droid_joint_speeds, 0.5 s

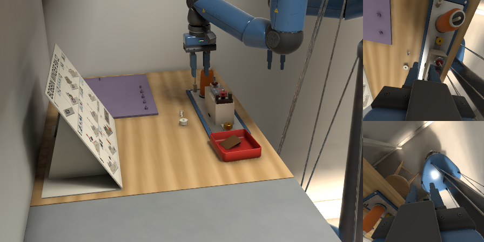R joints -10 -28 121 0 -93 80, 258 -186 912, 0 0 -100, -94 -34 0, 33. L joints -17 -4 110 0 -106 -33, 395 118 958, 0 -1 -100, -76 -65 0, 29. Torso joints 831. Base. Camera -351 1471 1480, 47 -78 -41, -86 -51 -3

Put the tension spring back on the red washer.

[0.00, 0.00, 0.00, 0.00, 0.00, 0.00, 0.65, 0.31, 0.13, -0.61, -0.01, 0.46, -0.33, 0.69, 0.000, 0.000, 0.000, 0.000]
